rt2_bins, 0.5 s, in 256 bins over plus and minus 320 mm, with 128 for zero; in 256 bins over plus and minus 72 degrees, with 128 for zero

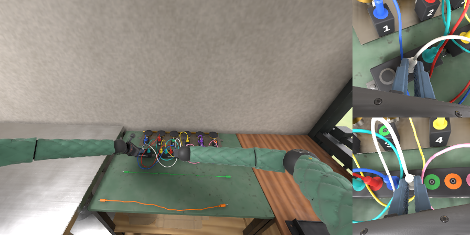R 786 -4 62, 67 11 -73, 17 -99 0, 11. L 790 274 62, 53 -42 -74, -62 -78 0, 11. Base. Camera 154 6 812, 81 3 -58, 3 -100 0

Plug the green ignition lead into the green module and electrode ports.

0 126 128 130 128 128 128 195 126 129 130 128 128 128 195 128 128 128
